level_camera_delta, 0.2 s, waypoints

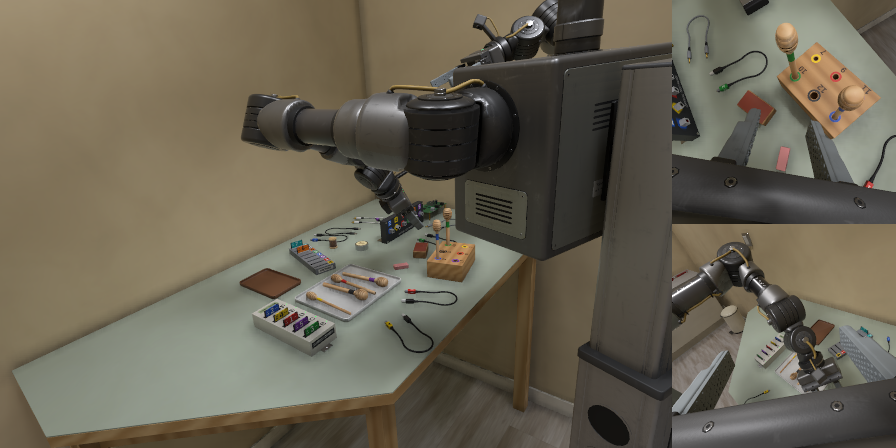R 252 37 999, -93 35 -12, -11 4 99, 110. L 176 389 1054, 53 78 33, 14 30 -94, 48. Base. Camera 543, -4 34 94, 99 11 0

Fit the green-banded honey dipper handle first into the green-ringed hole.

R500500500 L480480487512490534520 B500500500
